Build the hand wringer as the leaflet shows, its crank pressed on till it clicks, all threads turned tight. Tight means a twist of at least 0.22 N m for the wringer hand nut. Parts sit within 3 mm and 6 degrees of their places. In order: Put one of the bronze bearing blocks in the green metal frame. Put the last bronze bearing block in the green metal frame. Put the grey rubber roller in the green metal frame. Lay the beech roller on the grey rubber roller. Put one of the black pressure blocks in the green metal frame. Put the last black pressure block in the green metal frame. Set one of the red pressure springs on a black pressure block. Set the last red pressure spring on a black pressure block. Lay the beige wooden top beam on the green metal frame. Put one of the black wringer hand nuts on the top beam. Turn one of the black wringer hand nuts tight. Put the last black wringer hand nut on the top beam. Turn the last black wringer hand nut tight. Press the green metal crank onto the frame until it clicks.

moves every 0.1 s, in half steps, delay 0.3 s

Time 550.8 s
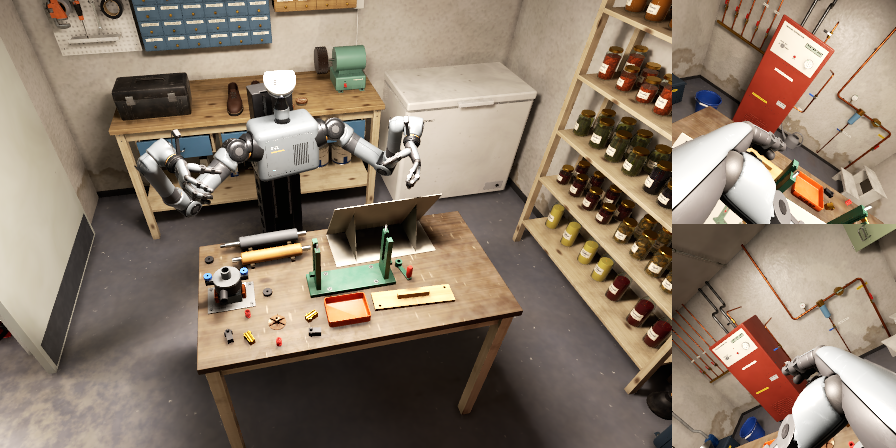C542 R402713533595529496496500400096t517487622i529606624m506607625r482607621e352781592 L555735582427541445435482574096t517513622i529394624m506393625r482393621e558788675

hold
L514498523505506490500
L539496558512514475500
L554492583520520466500
L559492590521520463500e538430561
L558492588521520463500e536418591
L556494588521520463500e526414599
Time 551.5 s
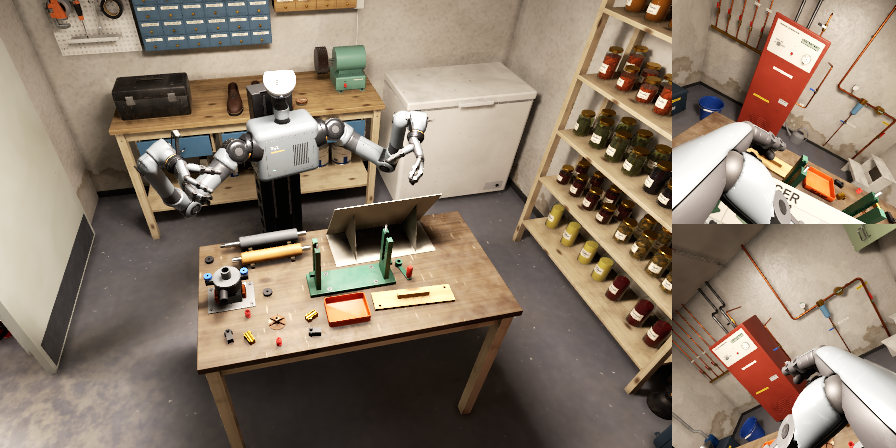C542 R402713532596529496496500400096t517487622i529606624m506607625r482607621e352781592 L561735590429552453438485577096t517513622i529394623m506393625r482393621e560785677

L549508580521522463500e512426589
L543530568520522461500e501446576
L532558550520522461500e493476560
L520582533520522461500e489506542
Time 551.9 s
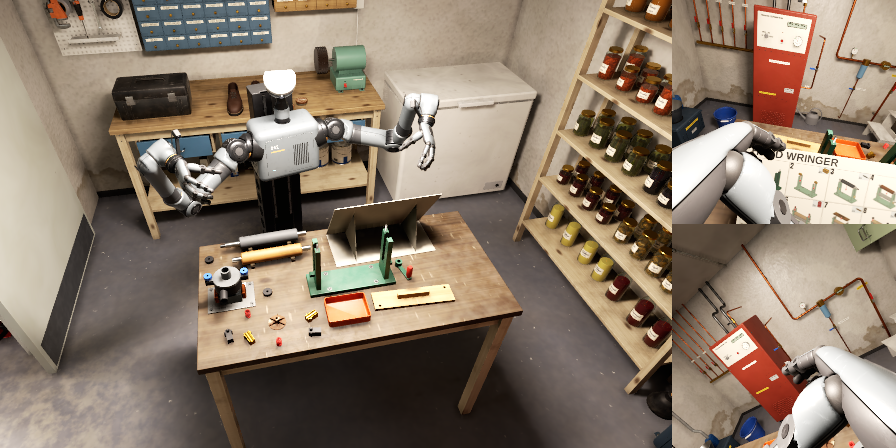C542 R402713533596529496496500400096t517487622i529606624m506607625r482607621e352781592 L573735610441576473446488583096t517513622i529394623m506393625r482393621e567769694

L510570518517516471500e492516520
L505534507e496510508
L501508502
L498500501500500500500
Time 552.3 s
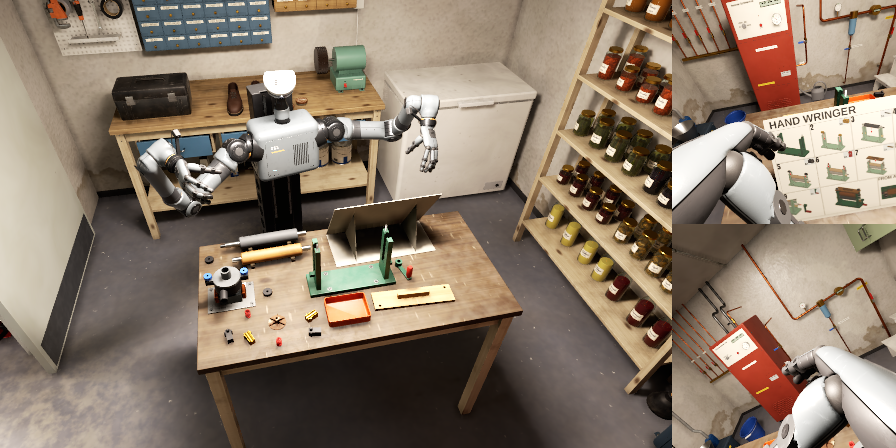C542 R402713533595529496496500400096t517487622i529606624m506607625r482607621e352781592 L580749621462592493457489590096t517513622i529394623m506393625r482393621e566763707

hold
R500496500 L500496500
R500488500e500488500 L500488500e500488500
R500476500e501476502 L500476500e500474500
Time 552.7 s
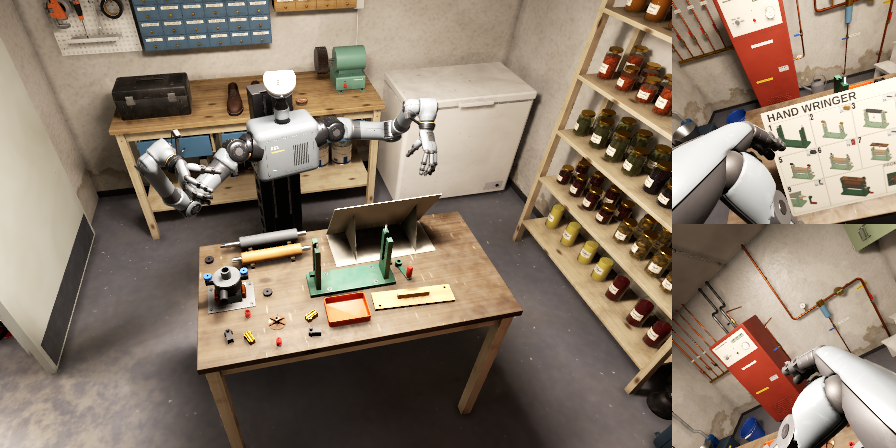C542 R402713533595529496496500400096t517487622i529606624m506607625r482607621e352781592 L580751621465594496458488590096t517513622i529394623m506393625r482393621e565765708

R501464502e501464502 L500464500e500464500
R499456503e500456500 L500456500e501456497
R500446500e499448496 L500446500e501450497
R500448500e499448496 L500448500e502450499
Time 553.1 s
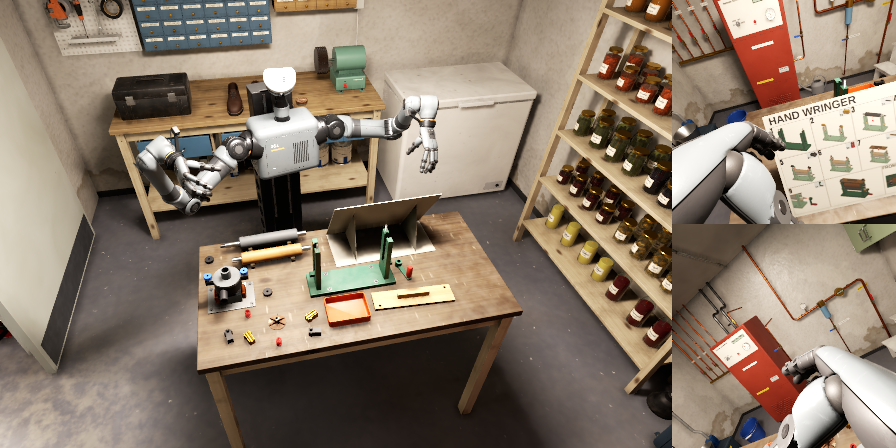C542 R402709533595529496496500400096t517487622i529606624m506607625r482607621e352778592 L580747621465594496458488590096t517513622i529394623m506393625r482393621e565762708

R500456500e499456498 L500454500e500456500
R500458500e500460500 L500458500e500460500
R500456500e500458500 L500458500e500458500
R500460500e501460502 L500460500e500460500
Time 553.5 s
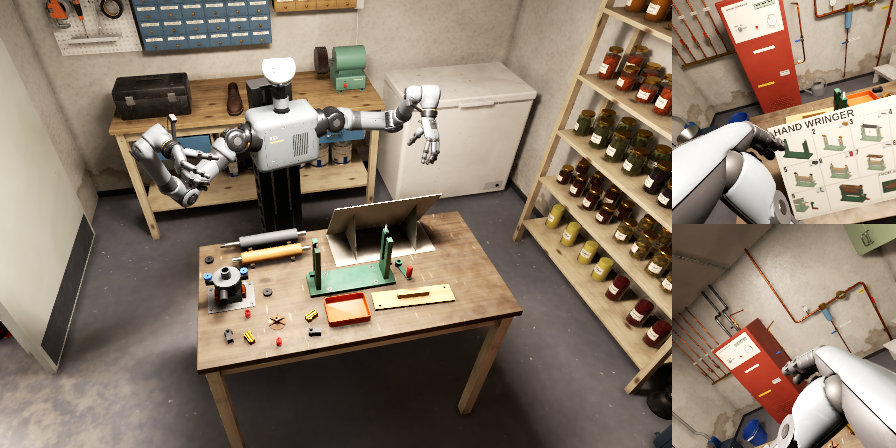C542 R402698533595530496496500400096t517487622i529606624m506607625r482607621e351768592 L580736621465594496458488590096t517513622i529394623m506393625r482393621e565752708

R498458501e500458500 L500458500e500458500
R500460500e500460500 L500460500e500460500
R500460500e500460500 L500460500e500460500
R500460500e500460500 L500460500e500460500
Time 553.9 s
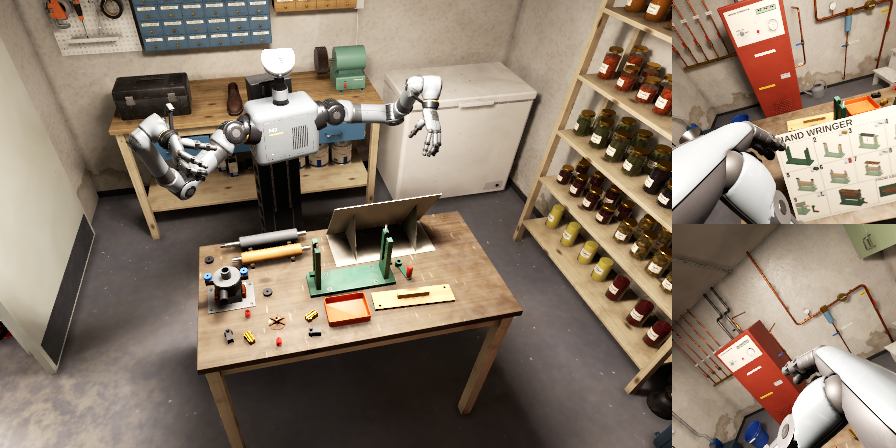C542 R402689533595529496496500400096t517487622i529606624m506607625r482607621e351759592 L580727621465594496458488590096t517513622i529394623m506393625r482393621e565743708

R500460500e500460500 L500460500e500460500
R501460502e500462500 L500460500e500460500
R501462502e501462502 L500462500e500462500
R500460500e501460502 L500460500e500460500
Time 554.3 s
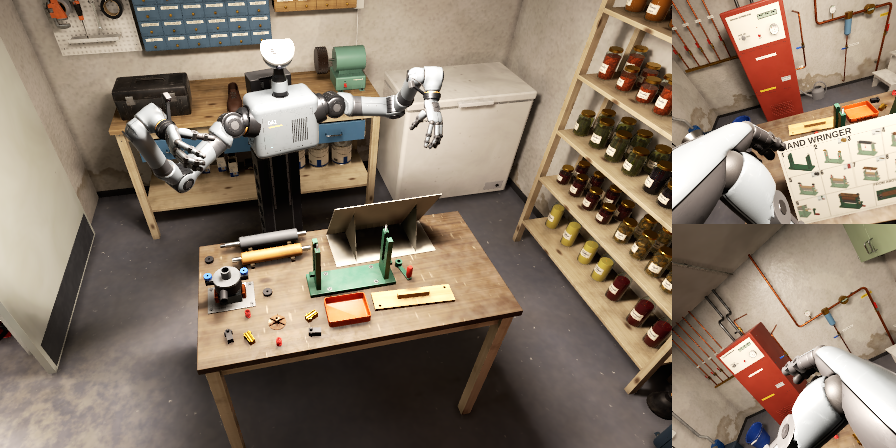C542 R402680533595529496496500400096t517487622i529606624m506607625r482607621e351750592 L580719621465594496458488590096t517513622i529394623m506393625r482393621e565734708

R500462500e501460502 L499462503e499460503
R500470500e501468504 L499470503e497466503
R498482501e501480504 L500482500e499478503
hold
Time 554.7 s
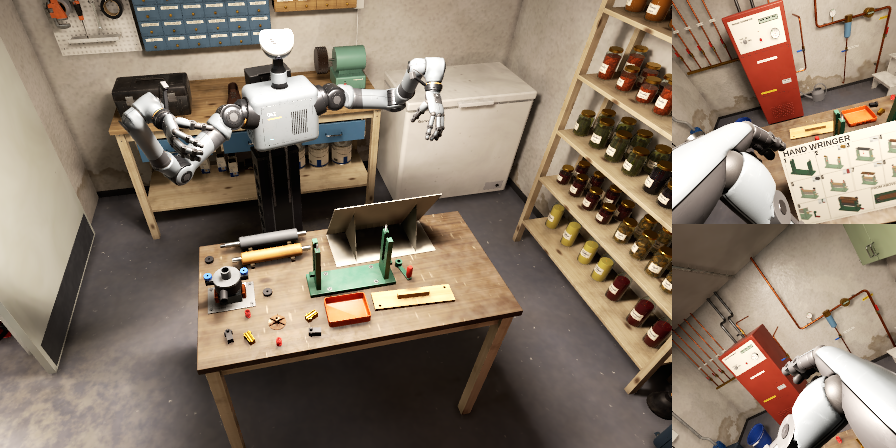C542 R402672533595529496496500400096t517487622i529606624m506607625r482607621e351742592 L580710621465594496458488590096t517513622i529394623m506393625r482393621e565725708

hold
hold
hold
hold
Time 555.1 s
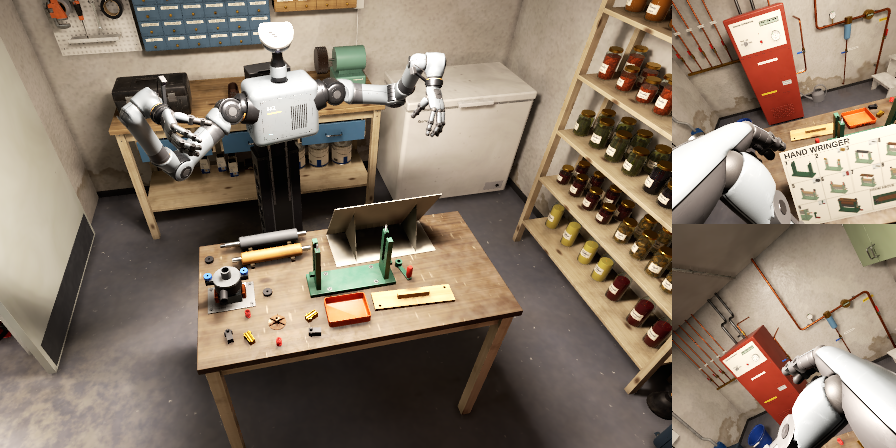C542 R402669533595529496496500400096t517487622i529606624m506607625r482607621e352737592 L580707621465594496458488590096t517513622i529394623m506393625r482393621e565720708

B502500502
R500498500 B510500511
B524501527
R507502491 L504502494 B538502545
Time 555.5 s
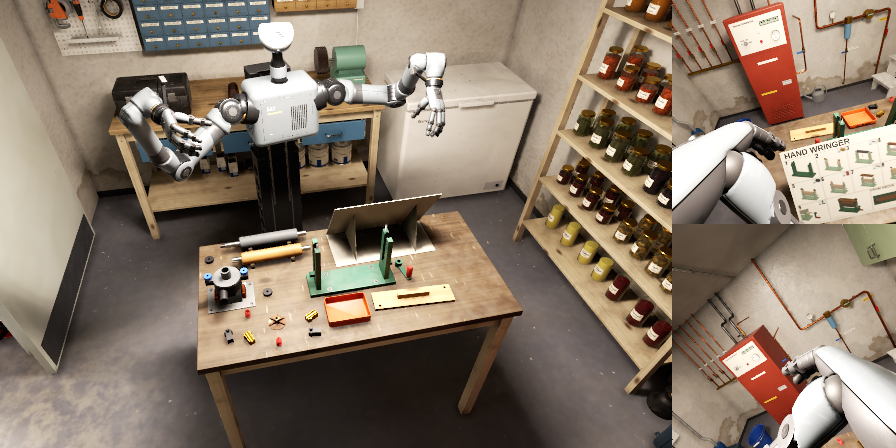C542 R402669533595529496496500400096t517487622i529606624m506607625r482607621e352737592 L580707621465594496458488590096t517513622i529394623m506393625r482393621e565720708

L511506490 B549503557
R517504488 L514508491 B556503562
R511500496 L508504499 B559503564
B558503563
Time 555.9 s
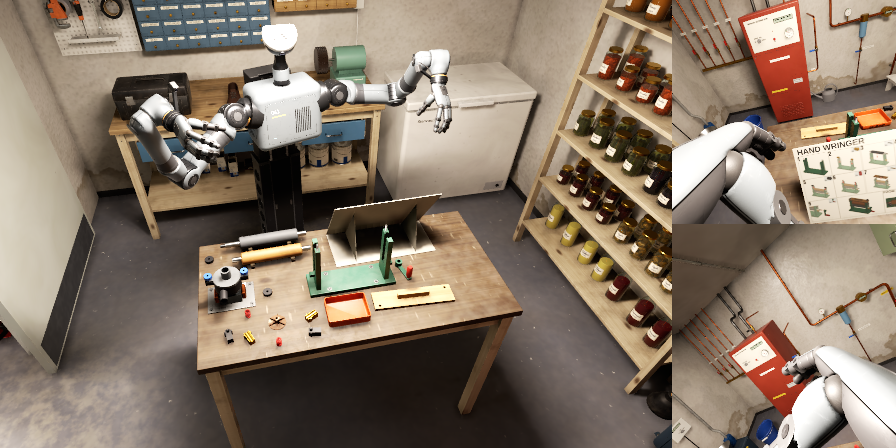C542 R420668520596529505505500400096t517487622i529606624m506607625r482607621e362737578 L589706625466594492449489586096t517513622i529394623m506393625r482393621e567720709

B551503557
B541502545
R494496506 L497496503 B528501529
B514501512
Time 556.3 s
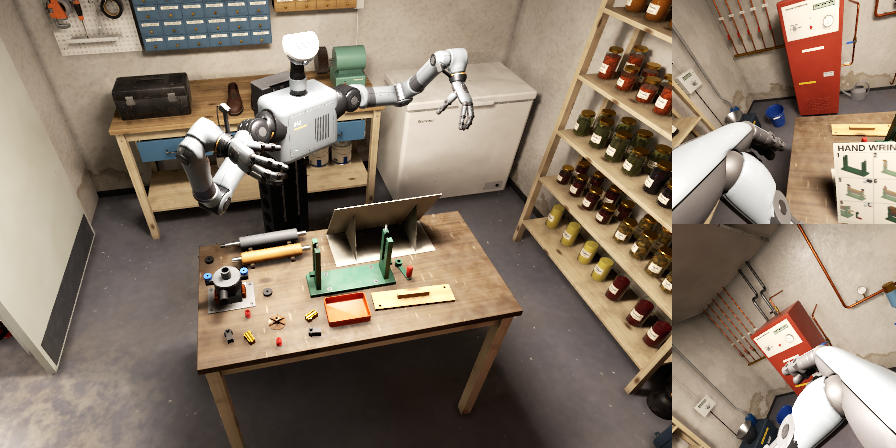C542 R466669497593530523524500403096t517487622i529606623m506607625r482607621e396737544 L612707633467594486434488574096t517513622i529394623m506393625r482393621e572721712

R483496506 L488494502 B503500500
B498500491
B499500484
B500500477
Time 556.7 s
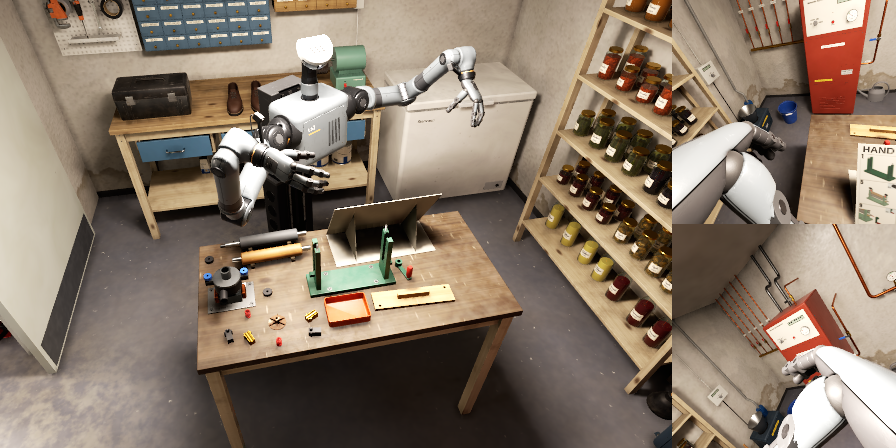C542 R486669491590530531532501405096t517487622i529606623m506607625r482607621e416737529 L621707637468593484429488569096t517513622i529394623m506393625r482393621e574720713

B500500471
B500500465
R496500501 L497498499 B500500459
B500500453
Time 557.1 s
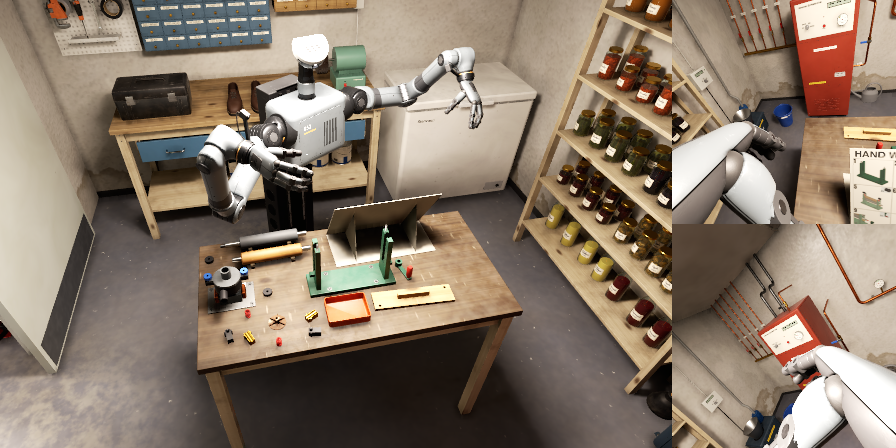C542 R475668491592529525527500404096t517487622i529606623m506607625r482607621e411737532 L618707630468594485432489573096t517513622i529394623m506393625r482393621e577720709

B500500447
R497500499 L499500498 B500500442
B500500437
L501500497500502500500 B500500432
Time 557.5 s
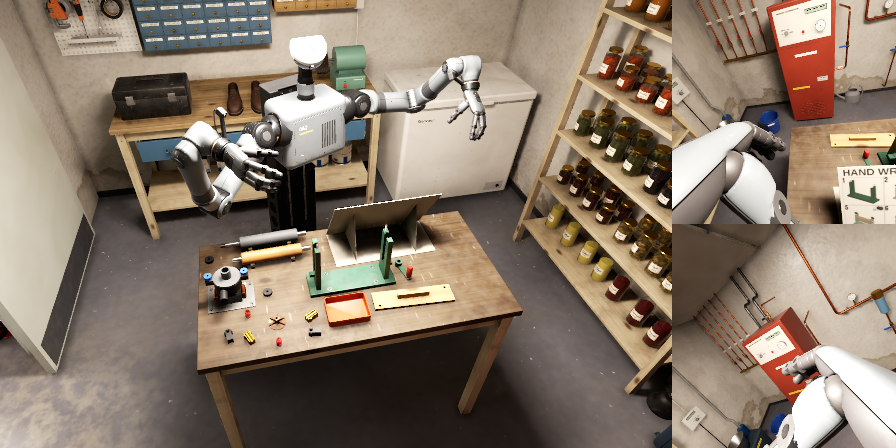C542 R455668491595529514514500401096t517487622i529606623m506607625r482607621e398737539 L615707610466594489442489581096t517513622i529394623m506393625r482393621e584720695

B500500428
B500500424
B500500421
R499500503 B500500418
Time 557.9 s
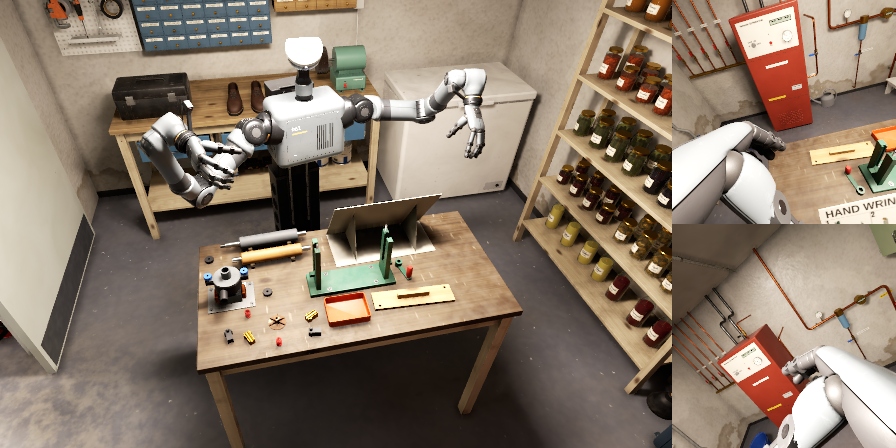C542 R426668495595530495495500400096t517487622i529606623m506607625r482607621e379737553 L606707581465593496459488591096t517513622i529394623m506393625r482393621e591720672

L500500500 B500500416
B500501414
B500501413
B500501413
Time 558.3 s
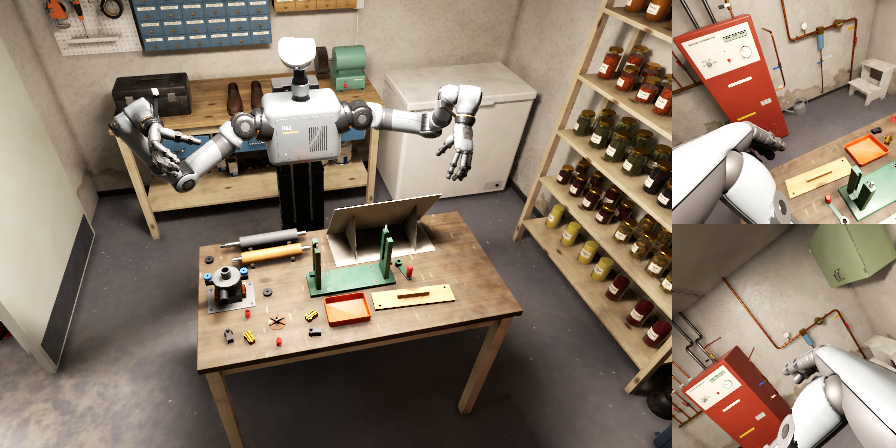C542 R392668508592529473472500404096t517487622i529606623m506607625r482607621e360737575 L587707550465594505482488598096t517513622i529394623m506393625r482393621e594720642

B500501414
B500501414
B501501415
B501501417
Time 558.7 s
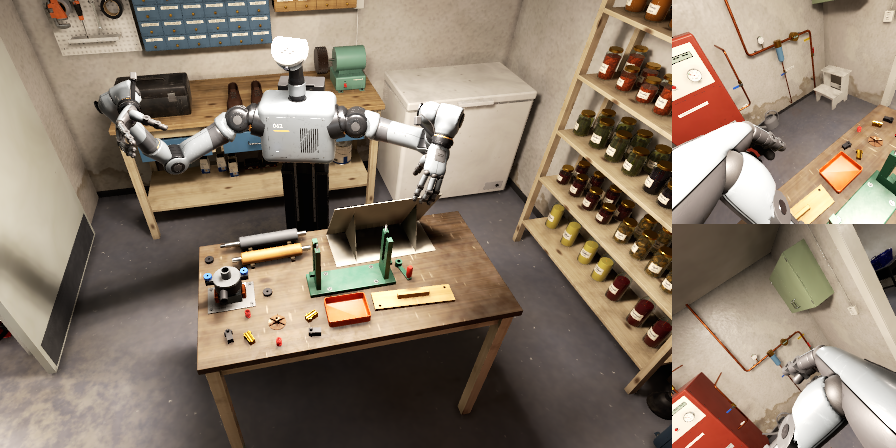C542 R359668531582529451448500414096t517487622i529606623m506607625r482607621e346737604 L558707522467594513507488599096t517513622i529394623m506393625r482393621e589720609

B500501420
B500501422
R501498502 B500501426
B500501430
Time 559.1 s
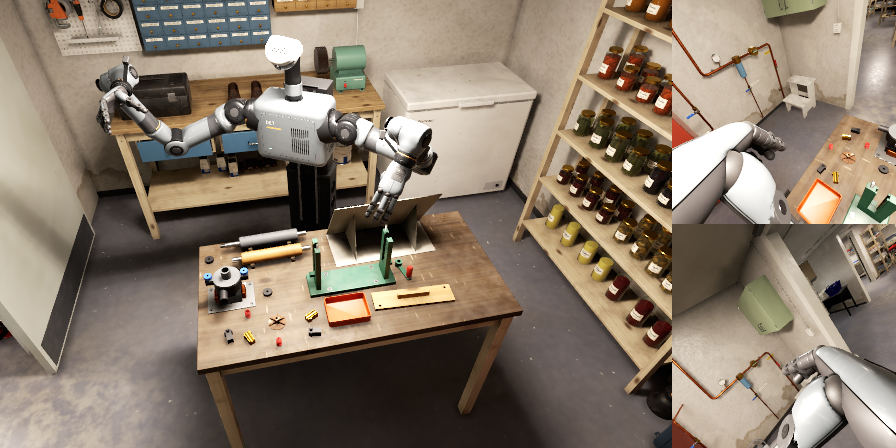C542 R334668561567529432429500430096t517487622i529606623m506607625r482607621e339737634 L525707502472594521532488594096t517513622i529394623m506393625r482393621e576720579

B500501435
B501501439
B501501444
R501500497 L502500499 B501501450
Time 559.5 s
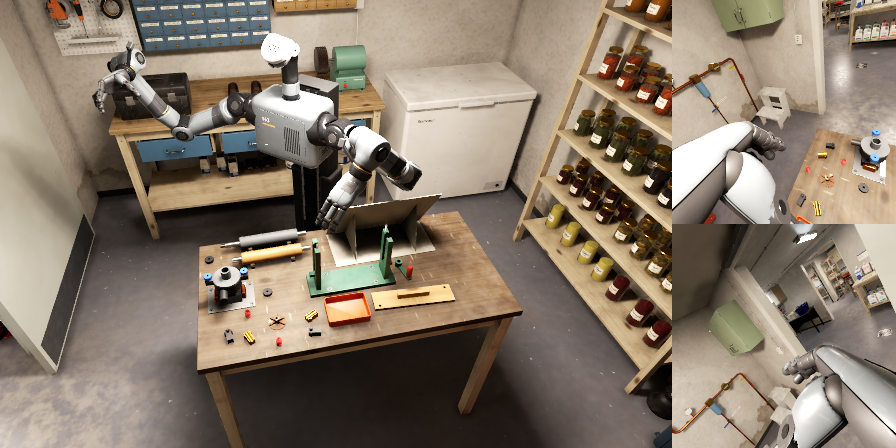C542 R319668591551529419415500447096t517487622i529606623m506607625r482607621e340737663 L492707493477594527551488585096t517513622i529394623m506393625r482393621e558720556

B500501456
B500501462
B501501468
B501501475
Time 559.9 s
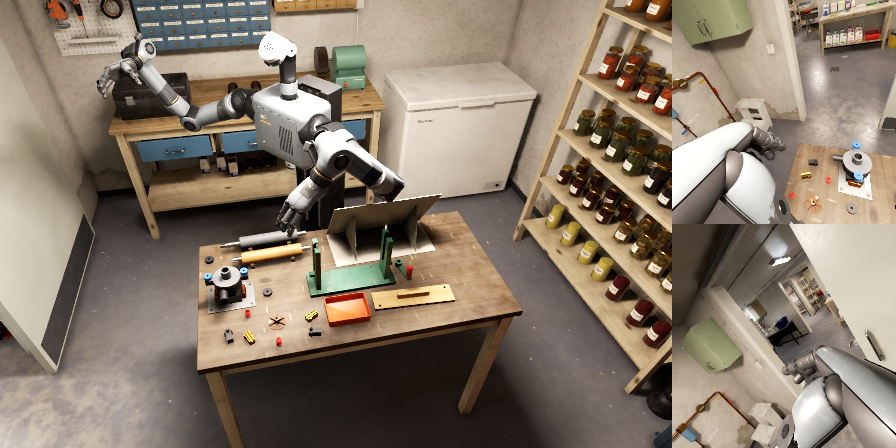C542 R312668615537529412408500461096t517487622i529606623m506607625r482607621e345737683 L467707490482594530564488576096t517513622i529394623m506393625r482393621e542720541

R501500496 L501502497 B500501482
B500501488
L504500501500498500500
R502498499
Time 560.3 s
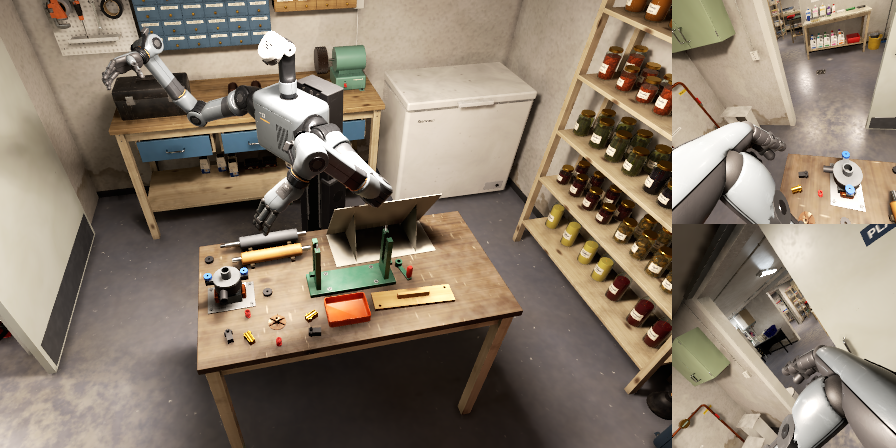C542 R310668629529529409405500470096t517487622i529606623m506607625r482607621e349737695 L453707490484594532571488570096t517513622i529394623m506393625r482393621e531720534

hold
hold
hold
hold
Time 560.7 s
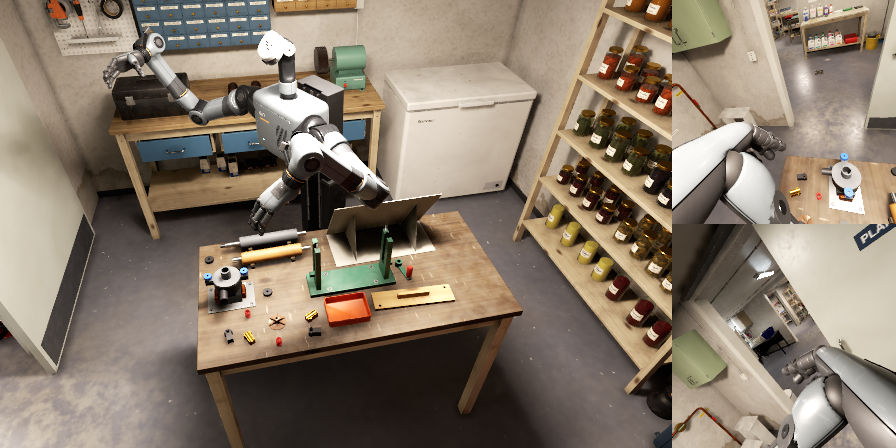C542 R310668631527529408404500471096t517487622i529606623m506607625r482607621e350737697 L452707490484594532571488569096t517513622i529394623m506393625r482393621e529720533

hold
B500500500
Lm500505500r500501500
Lm500529496r502518501
Lm500553478r504547491
Li500501500m500553461r505562462
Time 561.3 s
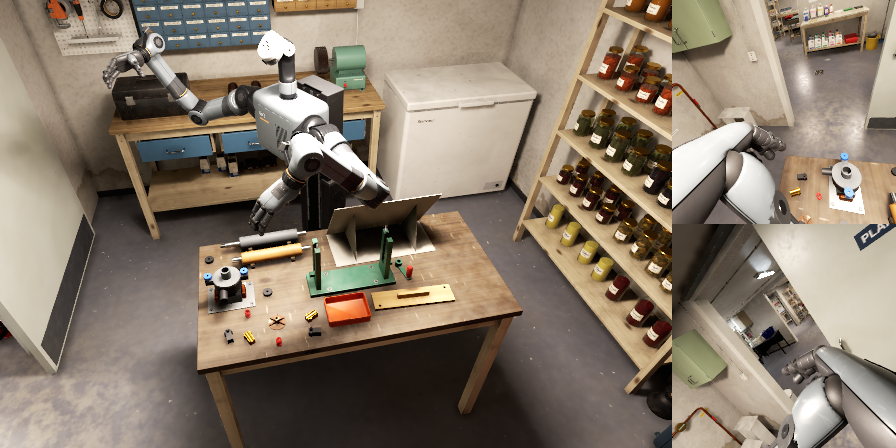C542 R310668630528529408404500471096t517487622i529606623m506607625r482607621e350737697 L452707490484594532571488569096t517513622i529394623m506393625r482393621e529720533

Lm500533456r503546446
hold
hold
Lm500501496r500500495
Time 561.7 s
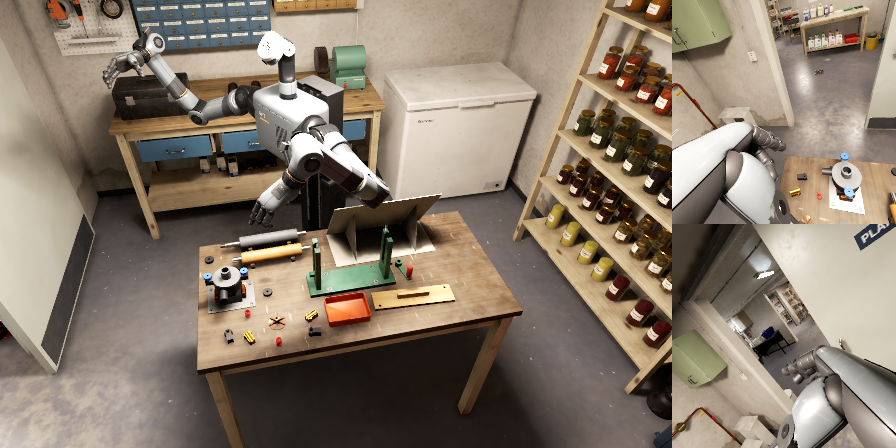C542 R310668630528529408404500471096t517487622i529606623m506607625r482607621e350737697 L452707490484594532571488569077t517513622i529394624m506444604r486440611e529720533

L500494500t500498501i499506502
L500456500t500493502i499513502r500500499e502462495
L499410498501498502500t500489502i499516501e506414494
L491388486t500490501
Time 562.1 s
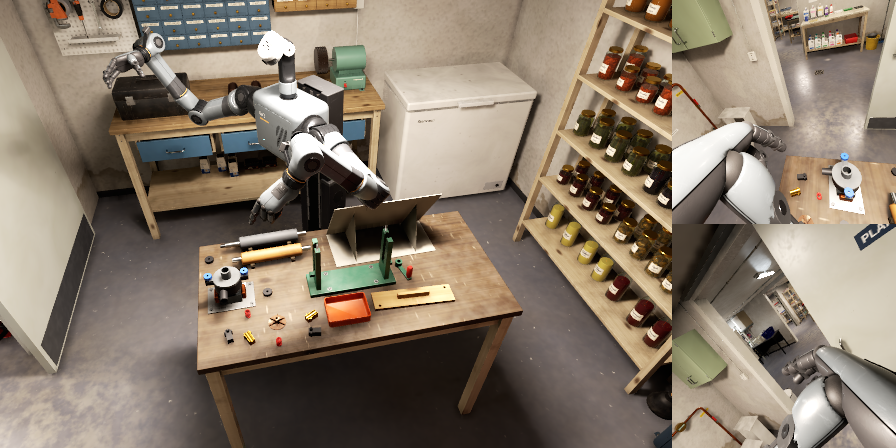C542 R310668630528529408404500471096t517487622i529606623m506607625r482607621e350737697 L452707490484594532571488569071t517513622i529395624m506456576r487460568e529720533

L481396471501496504500t500488500i499509499e480390492
L471432447502492506500t500490500i499511500e472414493
L465470425501490508500t500489500i499512500e460454482
L460492410501490508500t500489500i499510500e437494465
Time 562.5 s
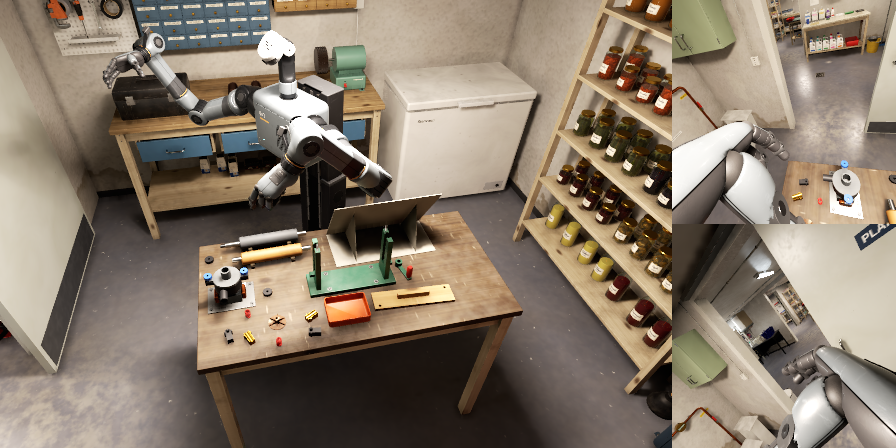C542 R310668630528529408404500471096t517487622i529606623m506607625r482607621e350737697 L451691489484593532571488570052t517503624i527411625m506457575r487460567e529705532

L450502401503492509500t500490500
L445518405503492508500t500492500i500503500
L449552420500492506500t500501500i500504500
L463584443499494504500t501487498i499517496m500500498r500500498
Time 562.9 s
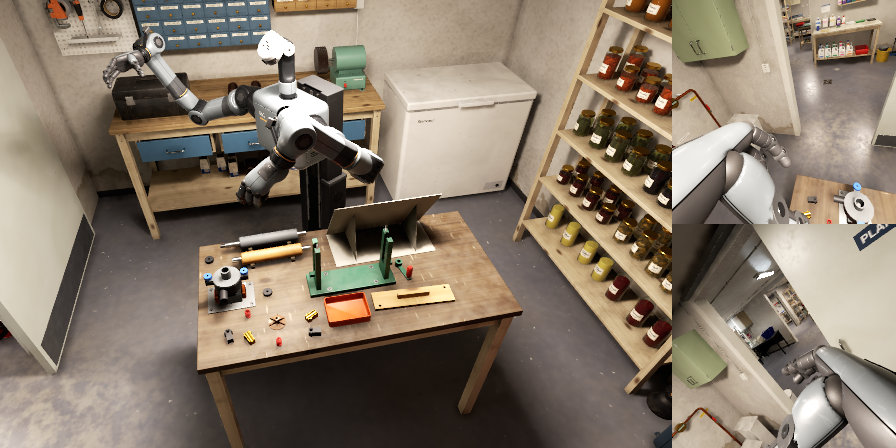C542 R310668631527529408404500471096t517487622i529606623m506607625r482607621e350737697 L444681475478592532567490574033t517490624i526424625m506457575r487460567e520693527

L480608467499496503500t500499500i500499500m500499500r500499500
L492618482t499497500i500495501m500500501r500500501
L499622492i501491502r500500501e545544514
L499620498
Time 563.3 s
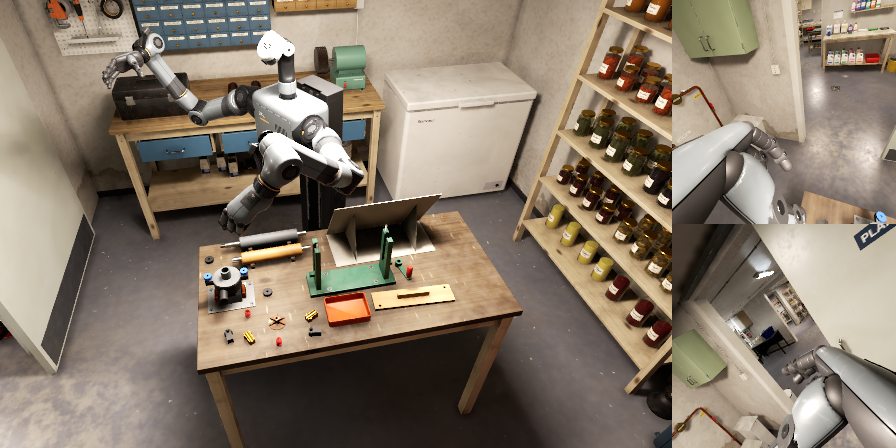C542 R310669630528529408404500471096t517487622i529606623m506607625r482607621e350737697 L435690457472590533563492577023t517483624i525431624m506457574r487460566e507697521

L498620501500498500500
L496618501
L499620503
L503618501
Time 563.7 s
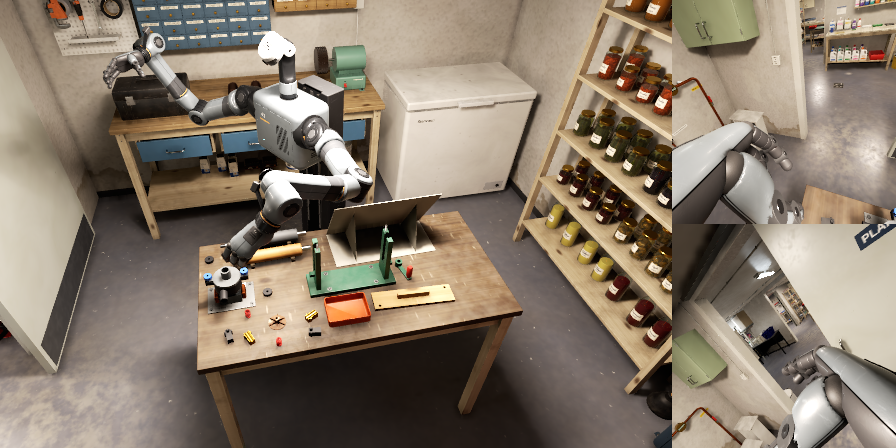C542 R310668630528530409404500471096t517487622i529606623m506607625r482607621e350737697 L434716455471590532563493578022t516480624i526427625m506457575r487460567e515707524

L502618499
L500618500e509540514
L500620500e501540510
L500620500e498544511
